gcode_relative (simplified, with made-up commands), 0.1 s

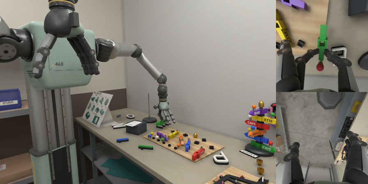R 443 -196 487, 0 0 -100, 0 100 0, 126, tips 0 -75 145, 23 74 147, 0 74 147, -23 74 147. L 186 696 85, 0 1 -100, -96 27 0, 8, tips 0 13 144, 23 -90 139, 0 -13 146, -23 -89 140. Base. Camera 880 -448 485, -63 77 -13, 78 63 -4

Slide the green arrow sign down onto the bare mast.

T2 G91 G1 X-2.4 Y10.5 Z9.7 A0.1 B0.0 C-5.8 S0.0
T2 M100 (ring) 0.0 1.6 0.8
